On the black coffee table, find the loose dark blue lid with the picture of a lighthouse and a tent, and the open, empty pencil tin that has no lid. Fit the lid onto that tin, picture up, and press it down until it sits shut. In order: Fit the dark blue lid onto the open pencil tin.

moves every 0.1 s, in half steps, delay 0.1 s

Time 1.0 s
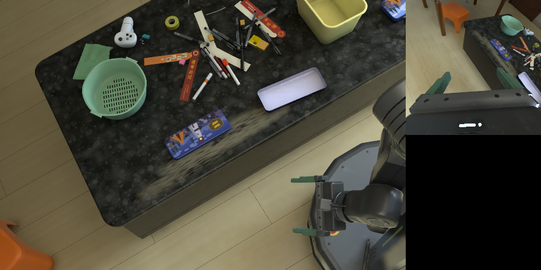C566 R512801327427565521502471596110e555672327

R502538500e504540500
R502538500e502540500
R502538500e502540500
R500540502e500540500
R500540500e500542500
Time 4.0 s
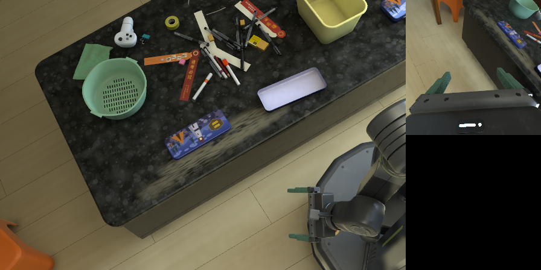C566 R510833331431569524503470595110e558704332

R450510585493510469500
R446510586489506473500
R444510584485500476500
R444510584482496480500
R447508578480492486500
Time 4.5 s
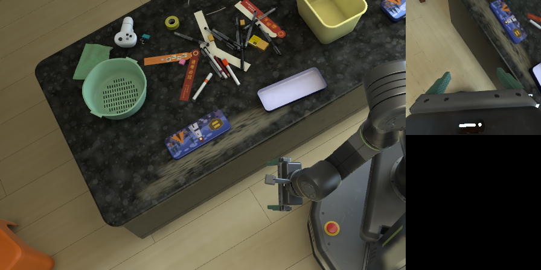C566 R496836353452585522502476597110e556702351

R461504556485492494500
R478500532492496499500
R486500517496496500500
R488500515496496500500
R488498517496498500500
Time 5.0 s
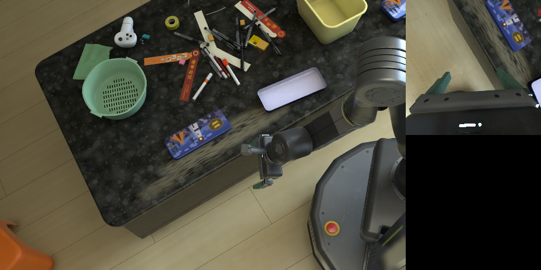C566 R487837366457590509495488599110e553704362

R486498517494498501500e492502503
R488500517494496501500e489506493
R490502517496496502500
R490502517496496502500
R478502532492492503500
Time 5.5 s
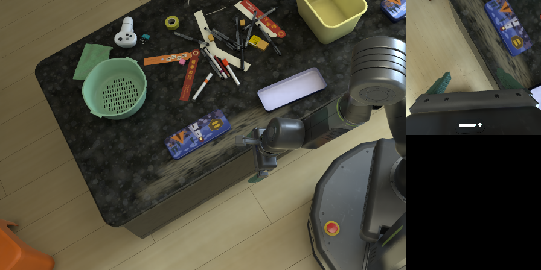C566 R483838371457590502492493599110e551705364

R457502556483484508500
R443504574480478514500
R441502576480476520500
R444500568483478524500
R448498565487478527500
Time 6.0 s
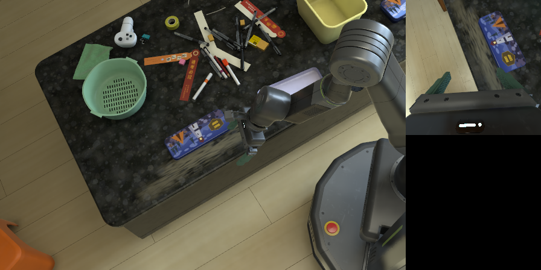C566 R472839385450585483476506597110e545712379

R451498561491480529500
R453498559492480531500
R458498552495482530500
R465498544497486528500
R472498533499490522500
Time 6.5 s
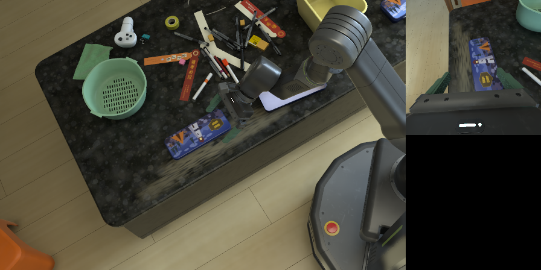C566 R459839402435567465456505590110e539724396

R481498522500494516500
R491498511
hold
R502498498500500502500
R502498498
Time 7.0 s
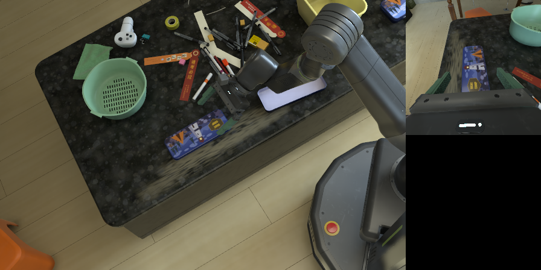C566 R454839407430559461451500587110e536729401

R500498500500500500500
hold
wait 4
R502498498
hold
hold
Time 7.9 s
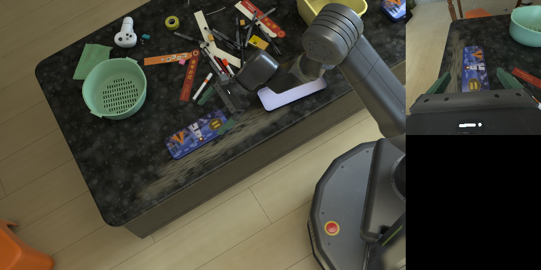C566 R454839407429559461451500587110e536729401

hold
R496504496
R489508493
R476518485
R464524480
R457534475
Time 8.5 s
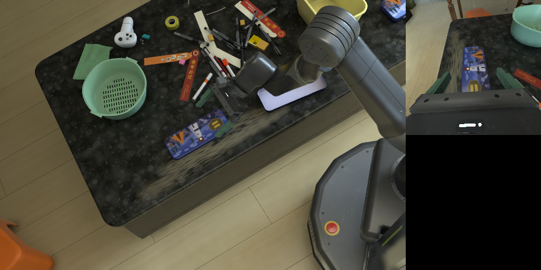C566 R452841405429559460451500587110e534731400

R459538475
R468536482
R479528490
R489520493
R494514495
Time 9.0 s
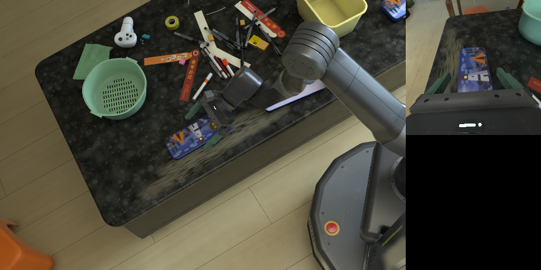C566 R442850400429559460451500587110e525739398

R498506498
hold
hold
R502500500500500500460
hold
hold
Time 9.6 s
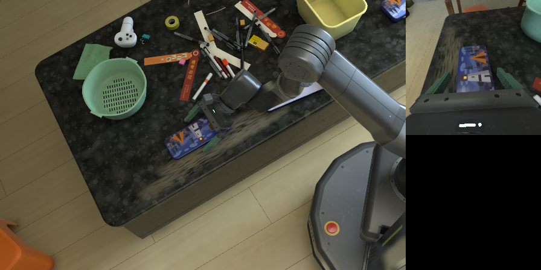C566 R441852399429559460451500587110e523741398

hold
hold
hold
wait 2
R502486500
R502472500
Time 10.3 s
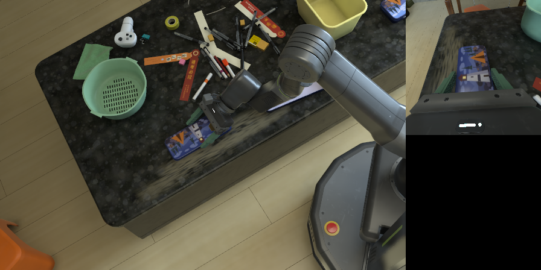C566 R441852399429559460451500587082e523741398

R510450503
R523436507500502500500
R553440514
R580458521500504500500
R598478527500504500500
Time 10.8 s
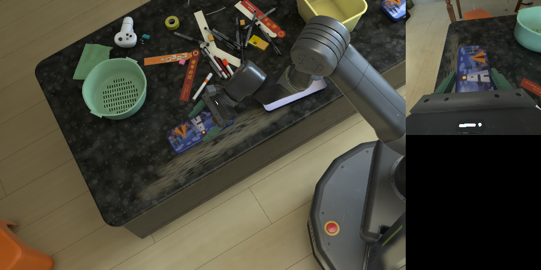C566 R447840401429559461452500588082e531731396

R604492528500504500500
R605498528500504500500
R605500528500504500500
R605502528500504500500
R605500530500504500500
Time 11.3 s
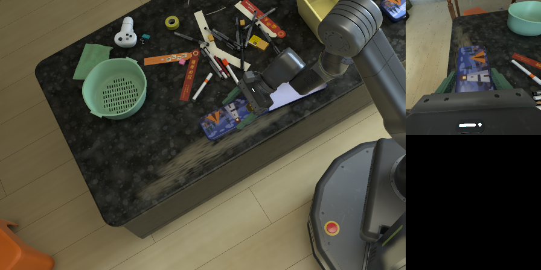C566 R474837408427559465456500590082e546722402

R605500528500504498500
R605500528500504498500
R605500528500504500500
R604500528500504500500
R594500527500504500500
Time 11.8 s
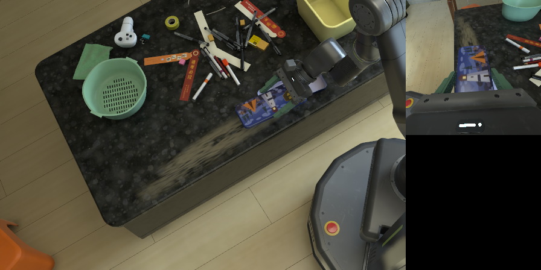C566 R502837416426559468460500592082e563717411

R580500521500504500500
R557500515
R533500510
R516500504
hold
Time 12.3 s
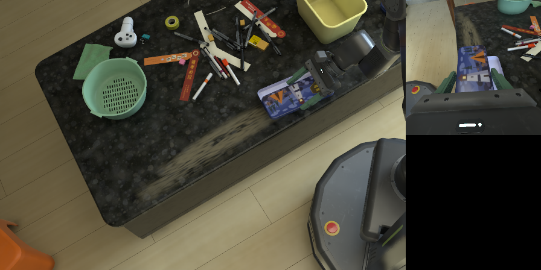C566 R520837421425559470463500593082e577716416

hold
hold
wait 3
R499502508500502500500
R494508519
R486516535
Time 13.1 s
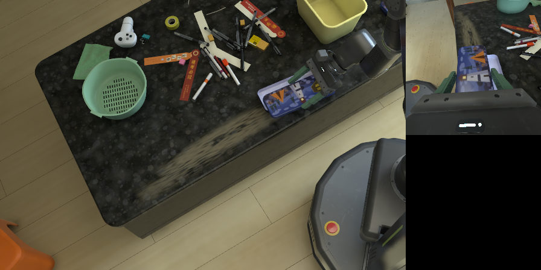C566 R521838422425559471464500593082e577716417

R482524548
R485528545
R488528533500502500500
R494522517
R497516508
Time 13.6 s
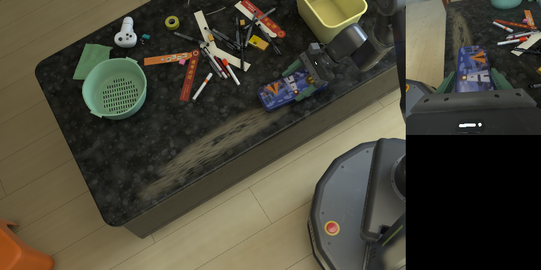C566 R517845432425559471464500593082e574724425

R500508502
hold
hold
hold
R500500498
R500502498
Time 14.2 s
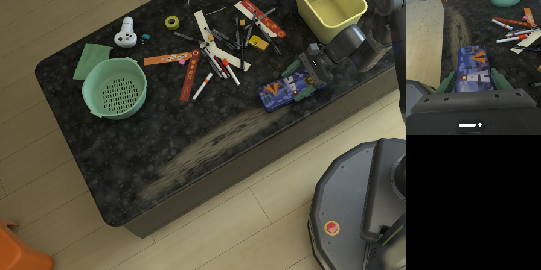C566 R517847433425559471464500593082e573726426

R500504498
R500504498500498500500
R502506498
R502508498
R502510498
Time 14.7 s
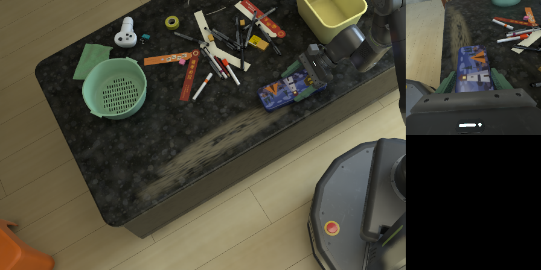C566 R517847433424558470464500593082e573727427

R500510498
hold
hold
R500504498
R500500498500500498522
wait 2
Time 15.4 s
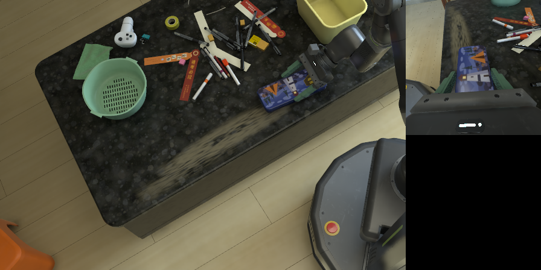C566 R517848433424558470464501593082e573727427

hold
hold
hold
R502494500
R502486500
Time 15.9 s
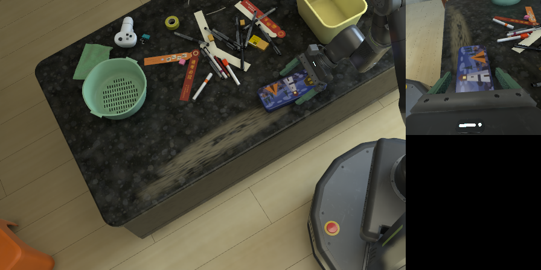C566 R517848433425559470464501593104e573727427

R502472500
R508450501
R518430504
R527422509
R529426511
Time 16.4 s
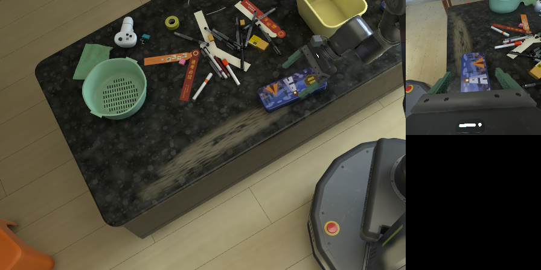C566 R519836434425559470464501593104e578719421

R525444509
R516464504
R508484501
hold
R500498500
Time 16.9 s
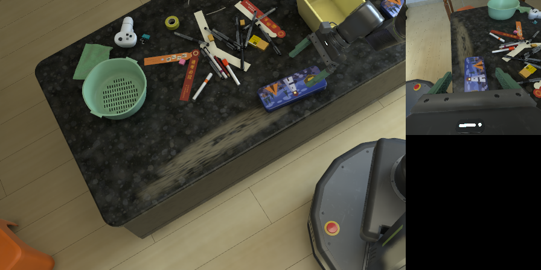C566 R524825435425559470464501593104e586712413

hold
hold
hold
hold
hold
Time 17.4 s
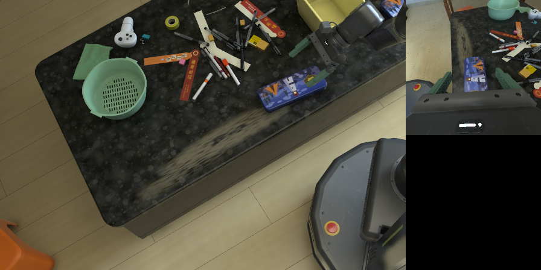C566 R524825436425559470464501593104e586712413

hold
hold
